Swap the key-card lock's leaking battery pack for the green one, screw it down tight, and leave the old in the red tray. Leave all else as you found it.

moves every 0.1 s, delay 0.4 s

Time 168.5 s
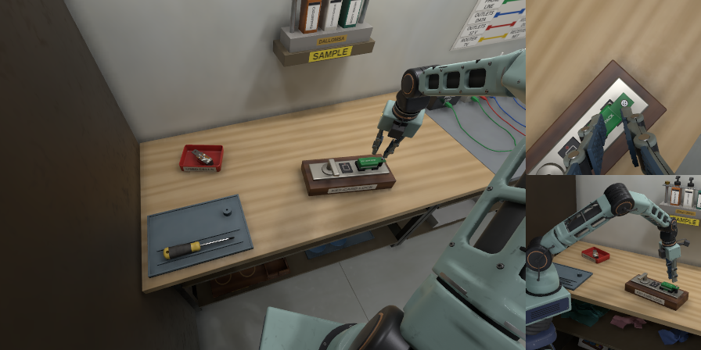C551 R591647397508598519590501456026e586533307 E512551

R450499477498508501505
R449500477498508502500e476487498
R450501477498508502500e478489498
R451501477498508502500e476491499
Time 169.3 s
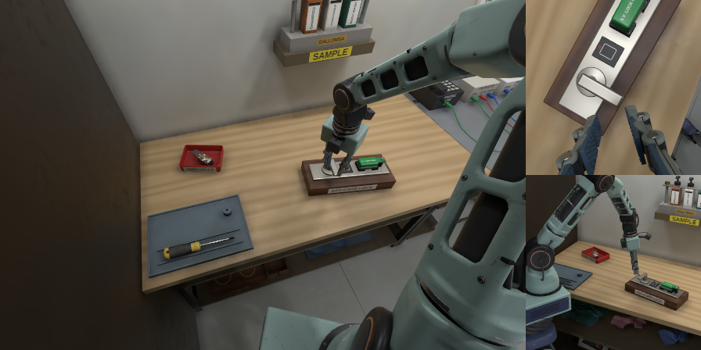C551 R548645376509599513577502436034e562518305 E512551

R450501477499508502505
R450501477499508502500
R449501477498508502500e478501503
R450501477498508501500e479502504
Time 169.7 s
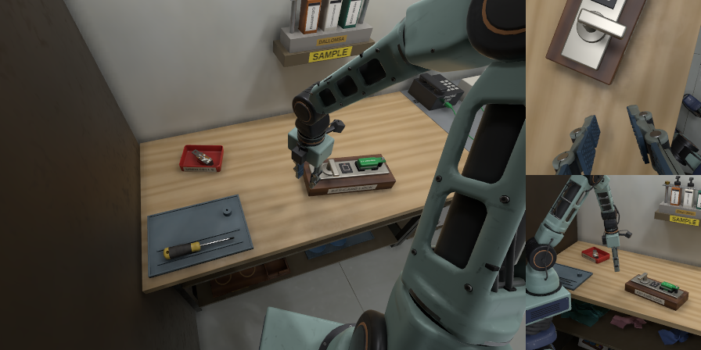C551 R526646366509599511569502428039e550515304 E512551

R451501477499507501505
R450501478499507502500
R450502477498508502500
R451502477498508501500
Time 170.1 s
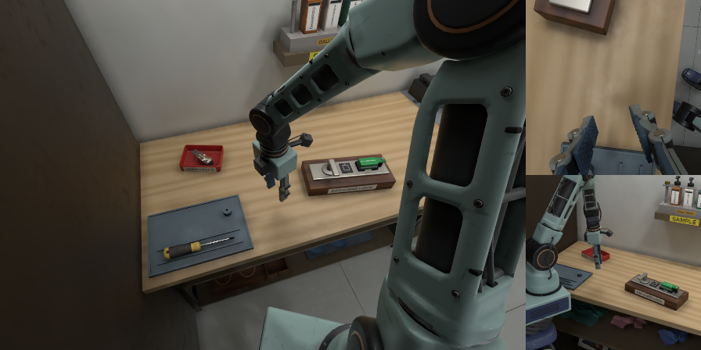C551 R507646357508599509560502420044e542514304 E512551

R450501477499508502504
R449501477499508502500e475508503
R450502477499508502500e474510504
R452505478499507501500e472511504
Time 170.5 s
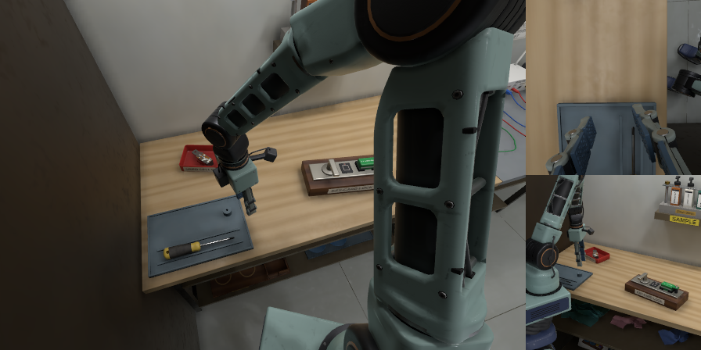C551 R483647345508600505549501413049e527516306 E512551

R453509479499507501503
R459516481499506502500
R466522484499505502500
R476525489500504501500
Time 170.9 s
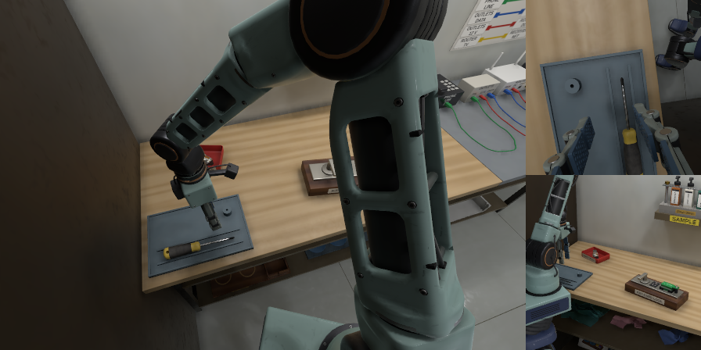C551 R461648335507600503538501408053e515520307 E512551

R485524493500503501500
R493518497
R499510499
R500504500
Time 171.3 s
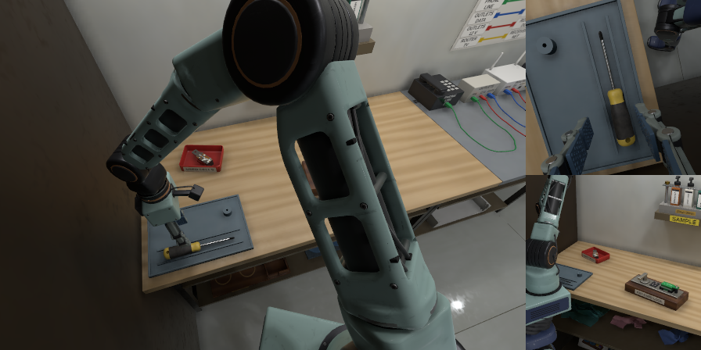C551 R445655327506600501530499405056e502528309 E512551

hold
hold
hold
R499505499500499500500
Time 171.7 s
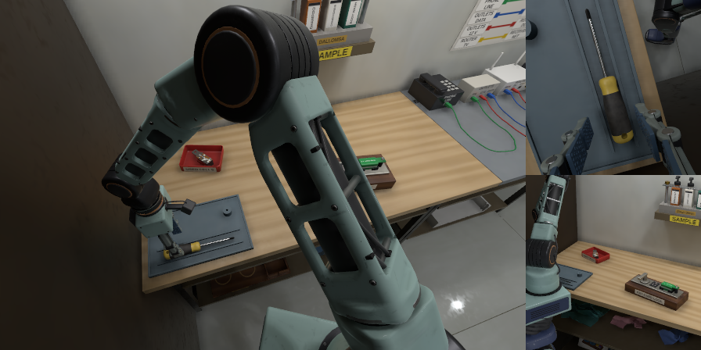C551 R442662326505600501528500404056e499531310 E512551

R498510498500499500495
R497517497500499500500
R497521497500498500488e492513506
R498521498e492513506
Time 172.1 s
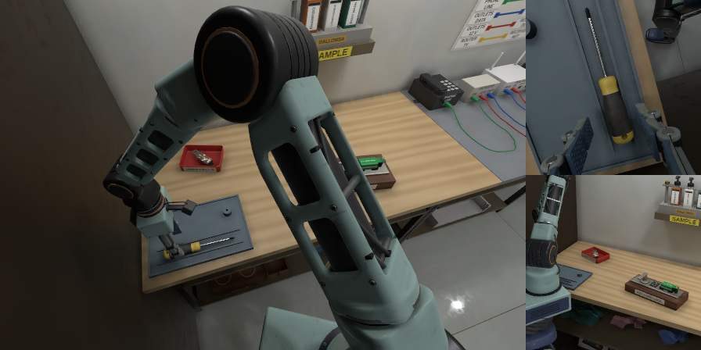C551 R442663326505600501529500404056e499532310 E512551

R499517499e493510504
R500511500e496506502
R500506500e498503501
Re499501500
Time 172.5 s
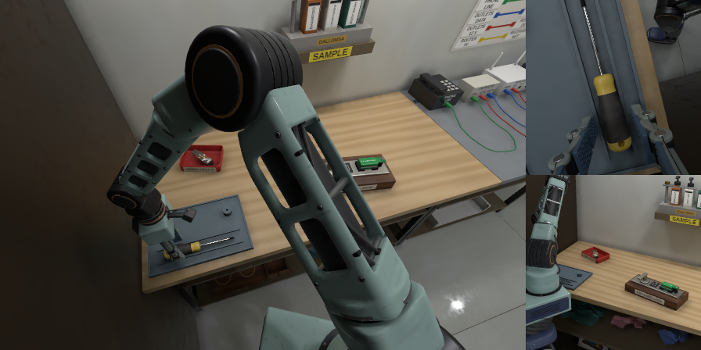C551 R441670324505600501531500405043e496535311 E512551

hold
hold
R500501500500500500460
R500501500500500500460
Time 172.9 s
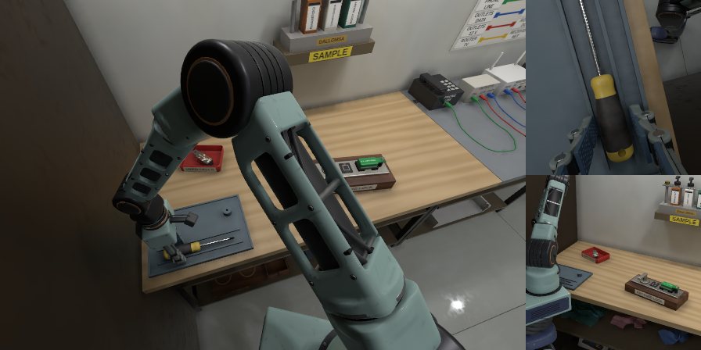C551 R441674324505600502531500405044e494538312 E512551

R500501499500500500460
R500501499500500500467
hold
hold
hold
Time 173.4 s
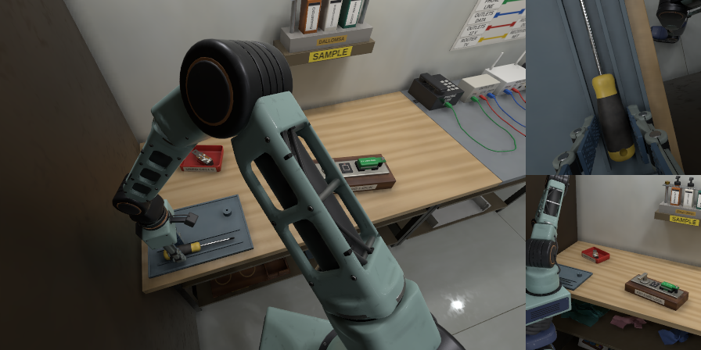C551 R441674325505600502531500405033e493538312 E512551

hold
R500497500
R500492500
R502483502
R505474505499501501500
R511465510499503504500
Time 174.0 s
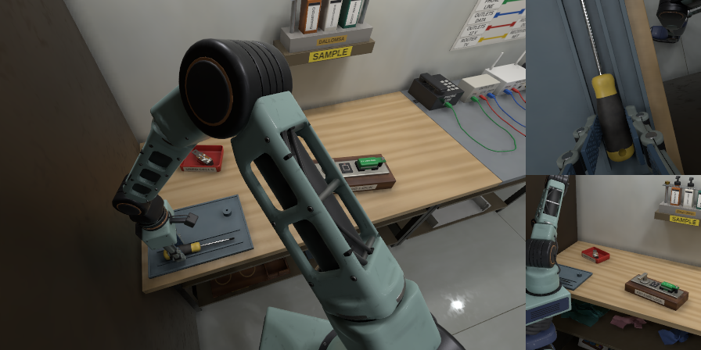C551 R441674324505600502531500405032e494538312 E512551

R517459515498505506500e540473498
R523456519498506507500e548473498
R529456524498507508500
R532456526497508510500
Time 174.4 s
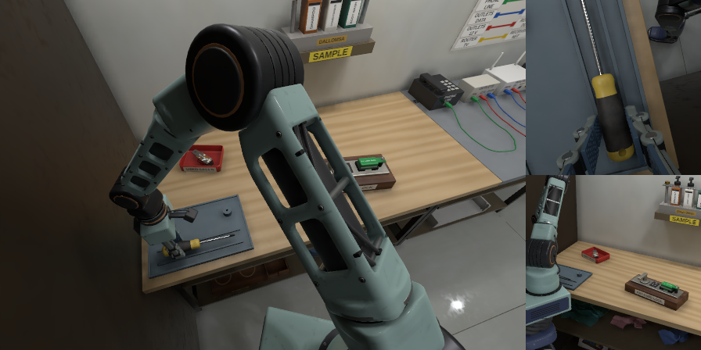C551 R442666326503600501530500404032e501531310 E512551

R534457527497508510500
R536461527498508510500
R538465528498509510500
R542469530499510511500e548491485
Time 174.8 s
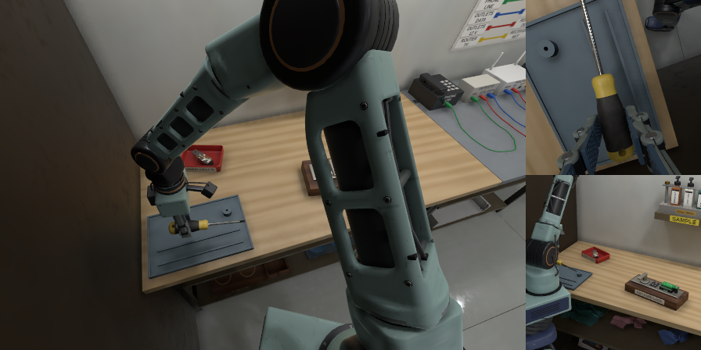C551 R453646335491600499520501402032e524519308 E512551

R545475530499509512500
R548480530500510513500
R549484530500510513500
R550485530501510513500
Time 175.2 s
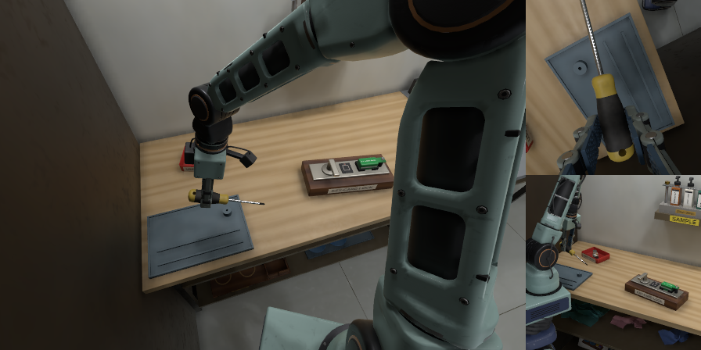C551 R469630347475597499507501400032e544512301 E512551

R552486529501510513500e548511488
R554487527502511513500e548514487
R553488526503510512500e546516486
R553488524503510512500
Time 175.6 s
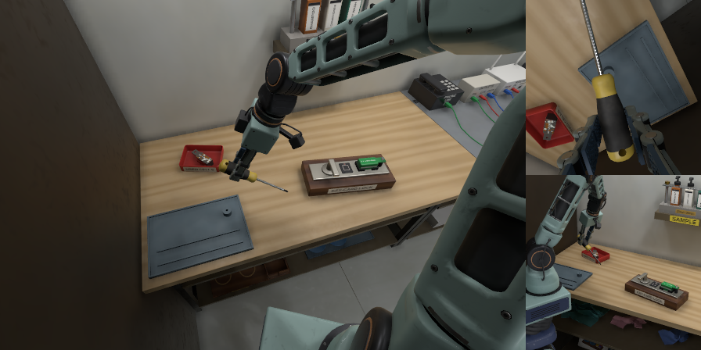C551 R487622358459591503494501400032e560512297 E512551

R554489523503510512500
R556490522504510512500
R556490521505511512500
R556491519505511512500e539528480
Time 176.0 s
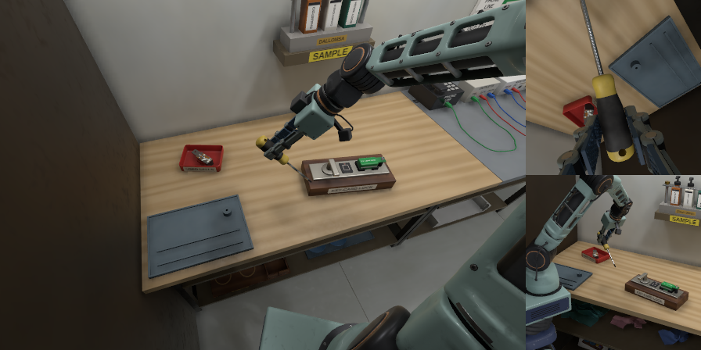C551 R512615372441580515477501403032e585519289 E512551

R557492517505510512500
R558493516506511512500
R557493515507511512500
R558494514508511512500
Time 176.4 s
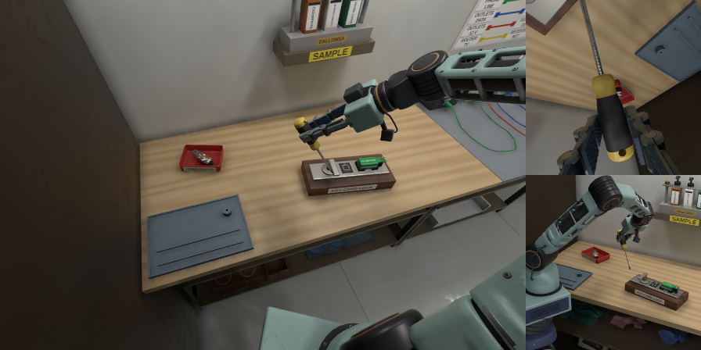C551 R536611382431566529461501408032e602530282 E512551

R559495513508511511500e527538480
R560497511509512511500
R559499509509512511500
R559503508510512511500
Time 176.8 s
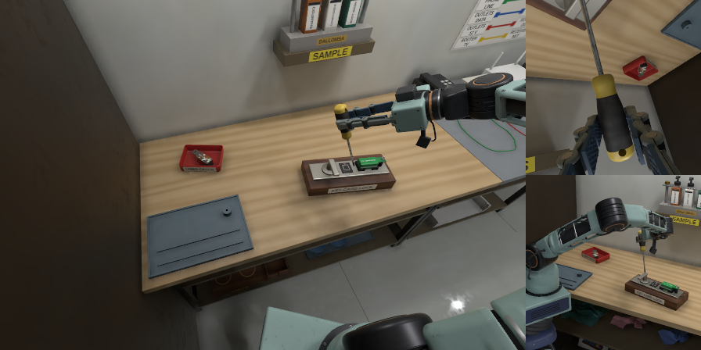C551 R561607389426549546447500415032e615543274 E512551

R556508507510511510500
R547513505508510509500
R537516504507508507500
R524516503505506504500e506532495
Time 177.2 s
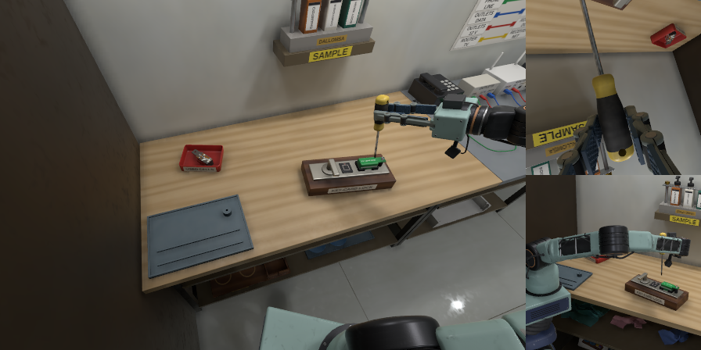C551 R588606394429530564433500425032e625561266 E512551

R514514502503504502500
R506510501501502501500
R501507500
hold
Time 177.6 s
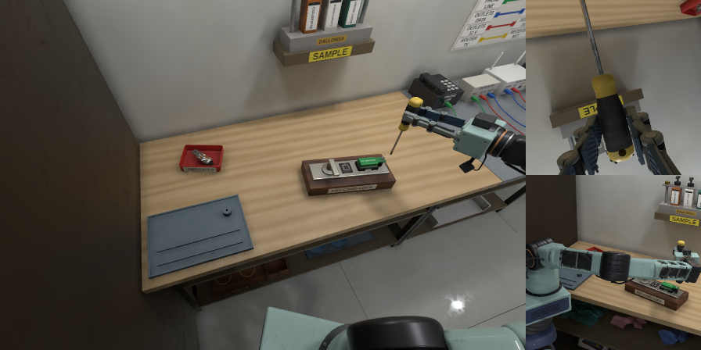C551 R607612396435513575424500435032e629578263 E512551

hold
hold
hold
R498500500
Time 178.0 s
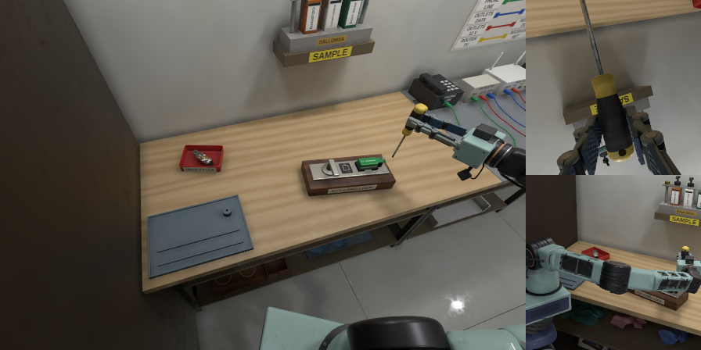C551 R609617397437511577423500437032e630582263 E512551

R496500501500502500500
R493500502501504500500
R491500502501505500500
R490501502500506500500
R490501502500505500500
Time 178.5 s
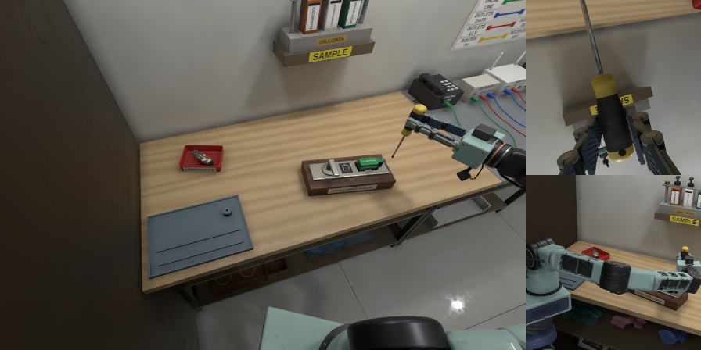C551 R609617397437511577423500437032e629582263 E512551

R492500501501504499500
R495500501
R498502500500501500500
R500504500
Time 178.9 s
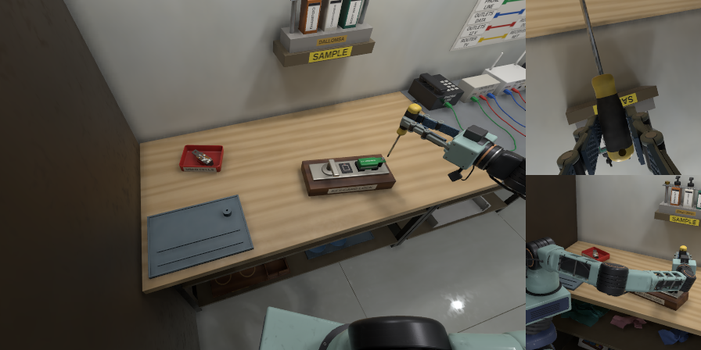C551 R604617398444510582418500443032e630582258 E512551

R500506500
R500507500
R500506500
R500505500
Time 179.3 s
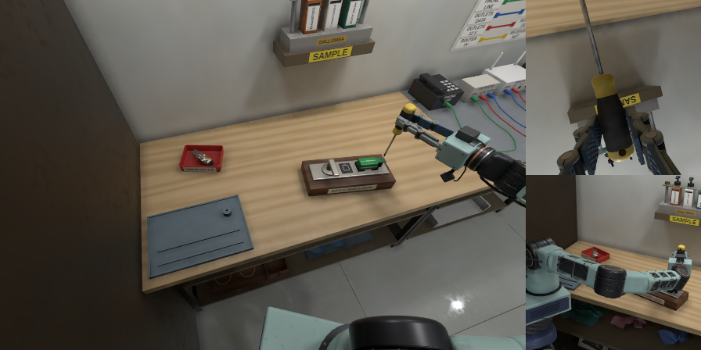C551 R602618398446510584416501446032e630584257 E512551

R500504500497500498500
R500504501493500496500
R500503501488499493500
R500503500483498489500
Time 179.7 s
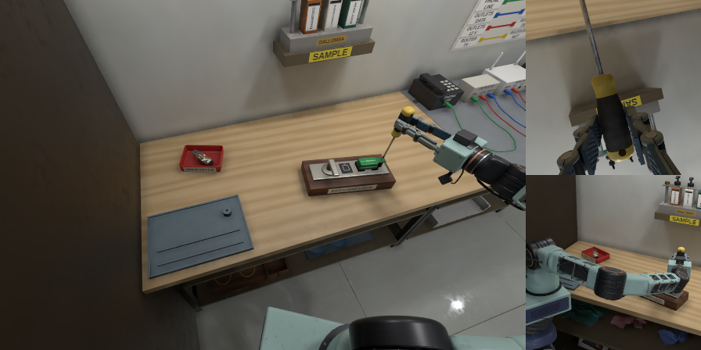C551 R603620398446510584416502446032e630585257 E512551

R501503499480499486500
R501503499479499486500
R501503500479499486500
R501503501479499485500
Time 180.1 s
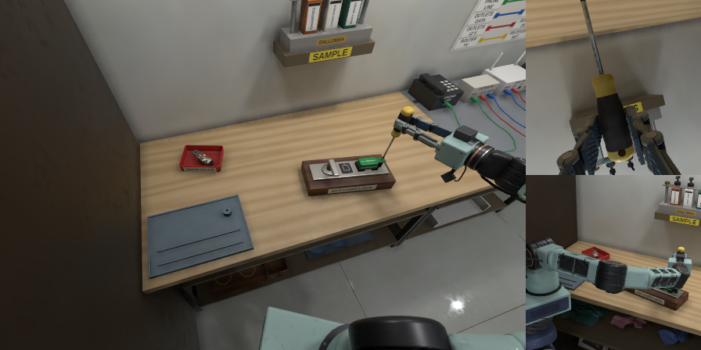C551 R602619399446519582416502445032e629576260 E512551

R501503501480499485500e460455536
R501503501480499484500
R501504501480499484500
R500504501480499484500
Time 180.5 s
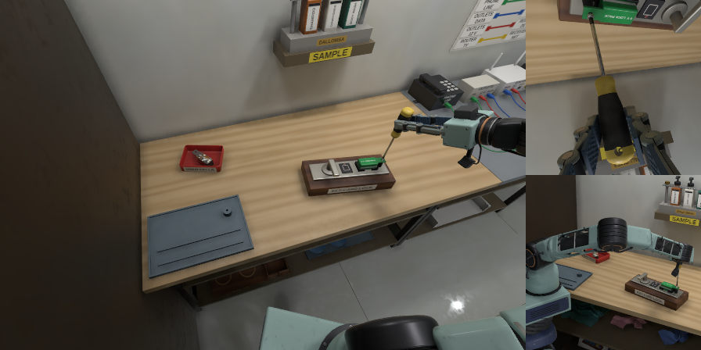C551 R602618399452555569418502442032e614541276 E512551

R501505501480499485500
R501505501479499485500
R500506501479499484500
R499506502480499484500
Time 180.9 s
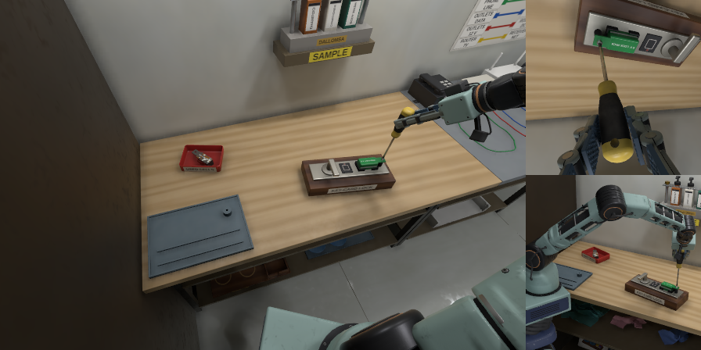C551 R602617399464578551420502440032e601531287 E512551

R499506501480499485500
R499506501482499486500
R500506501486500489500
R500506501491500493500
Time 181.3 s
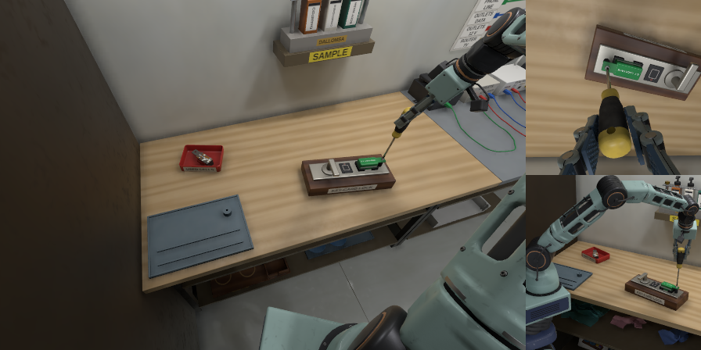C551 R602616400484596521422501437032e584530307 E512551

R502506499495500496500
hold
hold
hold
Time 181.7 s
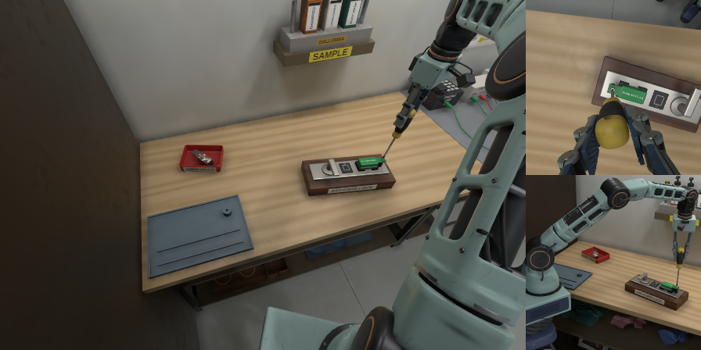C551 R601616401500600500423500437032e576537318 E512551

R499500501498500499500
R497496503498496499500e499505504
R497495502499476499500e503500499
R498496499500455500500e506494492
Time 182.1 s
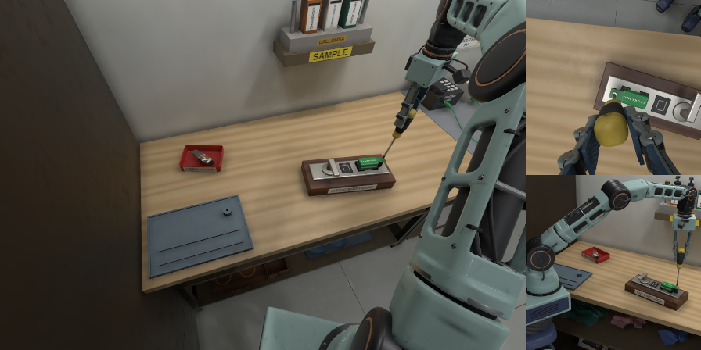C551 R601616401502600498423500436031e575537319 E512551

R499499497500446500500e508492489
R499500498500444500500
R500499498500444500500
R500499497500444500500
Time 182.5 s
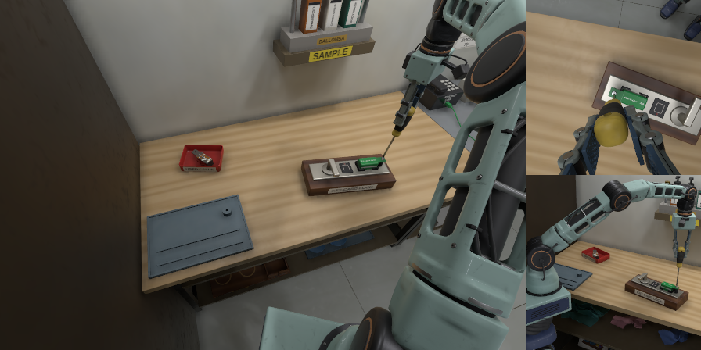C551 R600615401504600497441500419031e576537318 E512551

R501500497500443500500e515499488
R501500498500443501500
R502500498500444501500
R502500498500445500500
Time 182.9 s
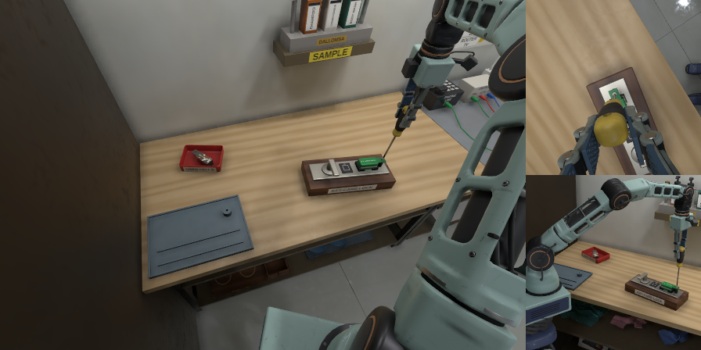C551 R600615400505600501521500402031e580535313 E512551

R502500499500444500500e514509495
R502500500500443500500
R503500500500443500500
R503500500501443500500e512513501
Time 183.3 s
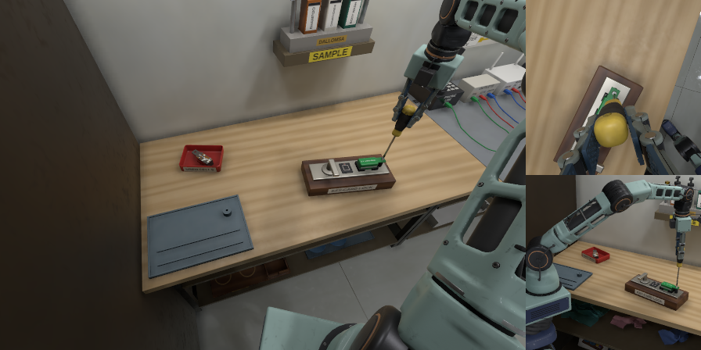C551 R600615399502600505587501451031e586536310 E512551

R503500501501443500500
R502500502500443499500
R501500502500443499500e505516508
R500501502500444500500
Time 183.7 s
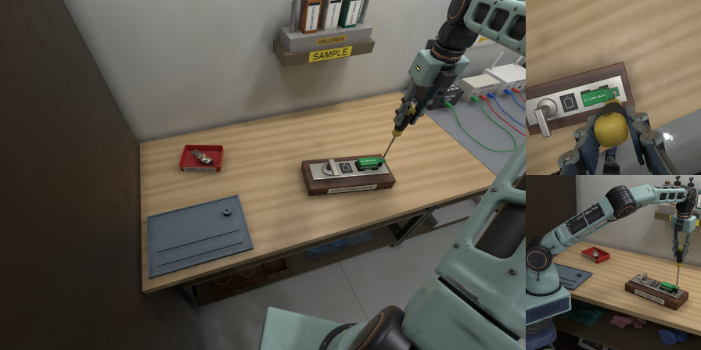C551 R601615399497600504594501534031e592541309 E512551

R502501502501444500500
R500500503501448500500
R499499502500467500500
R500500501500488499500
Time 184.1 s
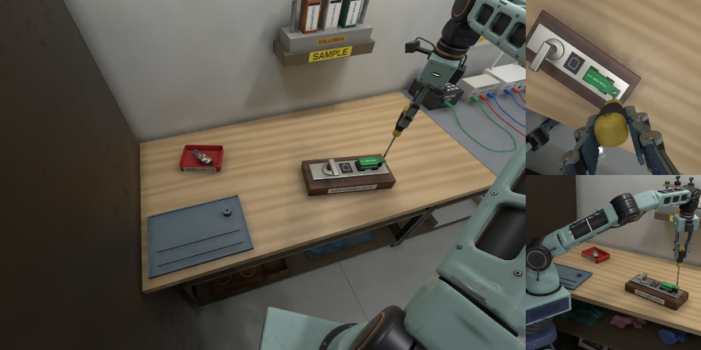C551 R602615400495600501535501593031e594548313 E512551

hold
hold
R500501500
R500503500500500501500
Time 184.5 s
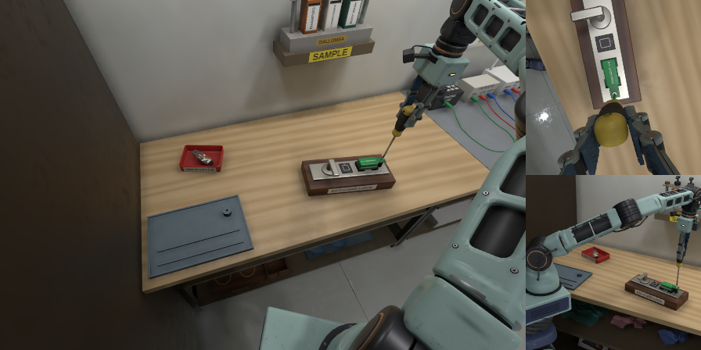C551 R602615401494600498477501597031e593551316 E512551

R501505500
R501505500500504500500
R500504499500524500500
R500505499500546500500e505493491
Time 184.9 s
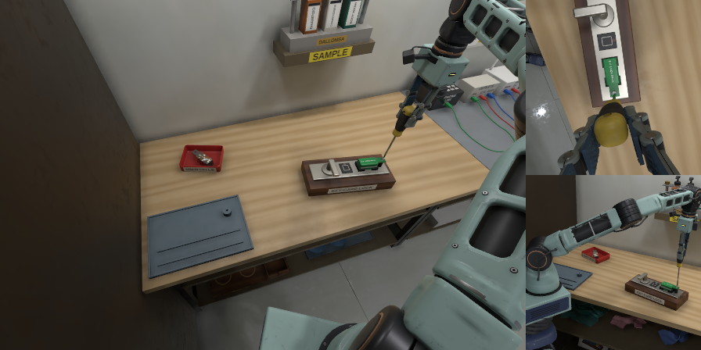C551 R602616401495600498475500597031e593551315 E512551

R499505498499557500500e504491489
R499504498499559501500
R498504498500559501500
R498504499500560501500
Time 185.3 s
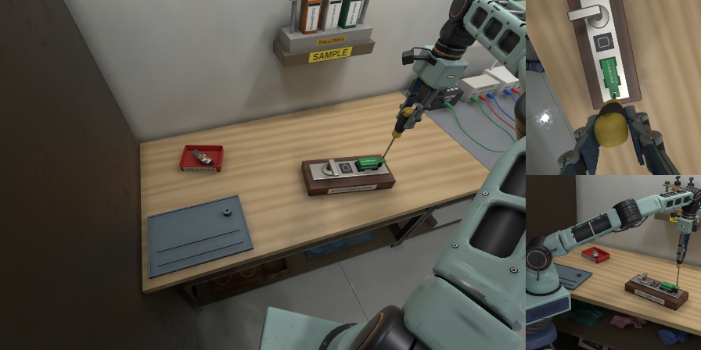C551 R603616401494600500500500600031e595549314 E512551

R497505500500559500500
R497504501499560500500e490488497
R497504501500558501500
R497504501500559501500
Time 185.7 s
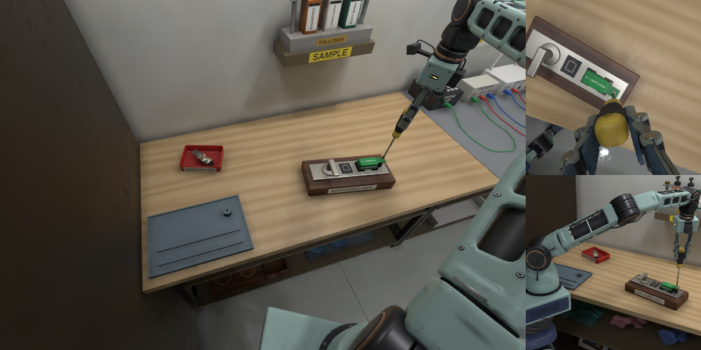C551 R602616400496600504576500565031e593542310 E512551

R497504502500559500500
R497504503500559500500
R498504503500560500500e486497508
R499504503500560500500e488500509
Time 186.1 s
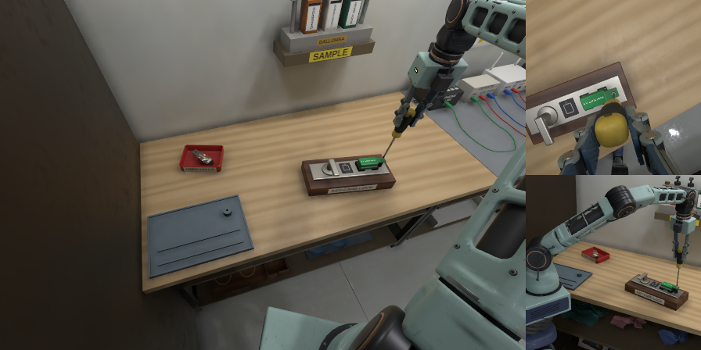C551 R601616399500600505598501482031e588537310 E512551

R500504503500559500500e487501510
R500504503501558499500e487501510
R501504503500559499500e488505511
R502504503500559499500e490507512
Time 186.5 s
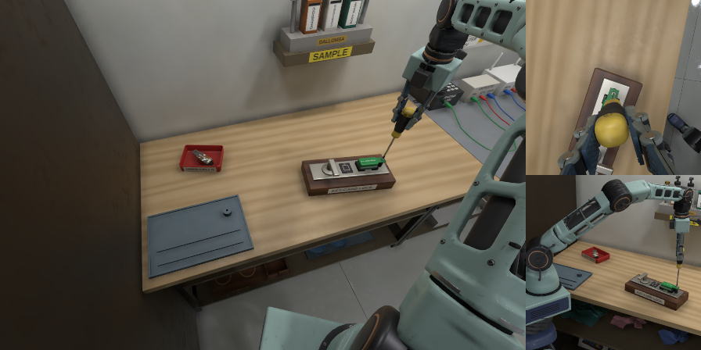C551 R600616400504600503548500412031e582535314 E512551

R503504503500558499500e492508511
R503503502500555499500
R502500501500534498500
R501496500500509498500
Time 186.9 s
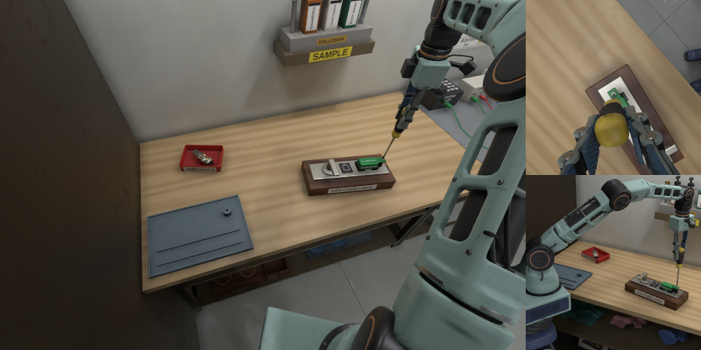C551 R600616401504600498463500407031e577538318 E512551

R500495499500478498500
R500496498500454499500
R498499498500444500500
R499500498500442500500e511492487
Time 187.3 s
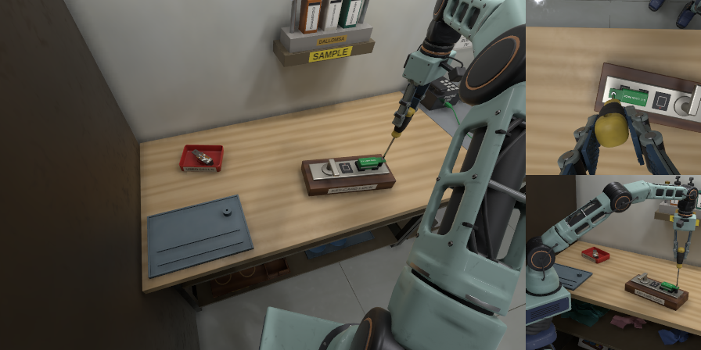C551 R600616402502600496416500446031e575540321 E512551

R499500497500442500500
R500500497500441501500
R500499498500441501500
R501499498500441500500e516501489
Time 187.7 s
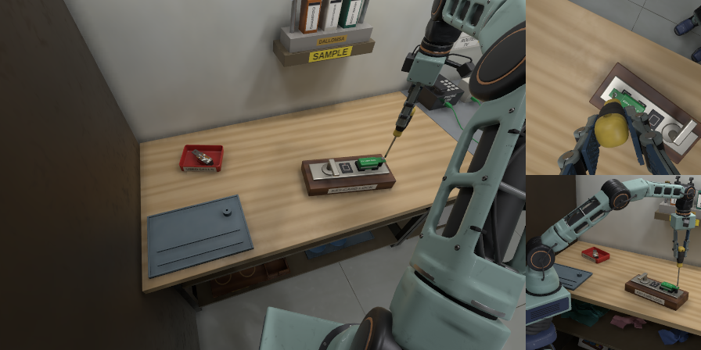C551 R600615401506600499467501405031e577536316 E512551

R502499498500442500500
R502500498500441500500
R502500499500441500500
R502501499500441500500e516512496
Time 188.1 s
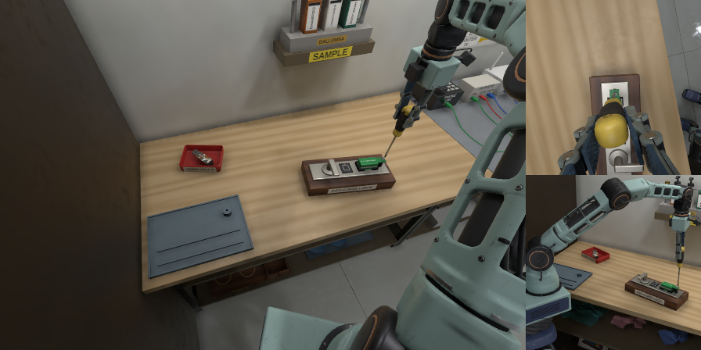C551 R600615400504600503544501410031e581534312 E512551

R504500500500441499500
R503500500500441500500
R502500501500441500500
R502501502501442500500e508517506
